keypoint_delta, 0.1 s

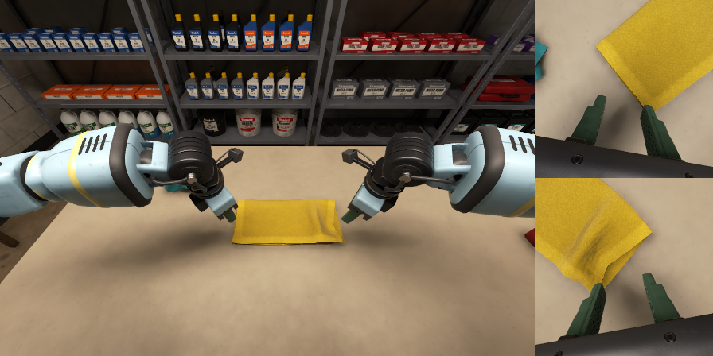R 213 433 307, -11 98 19, 62 -8 78, 46. L -104 429 306, 11 97 19, 62 9 -78, 43. Base. Head 0 46. Camera 1338, 0 72 70, 100 0 0

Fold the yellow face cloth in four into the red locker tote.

R497500509491497497505505485 L503499511508498495495506484 B500500500
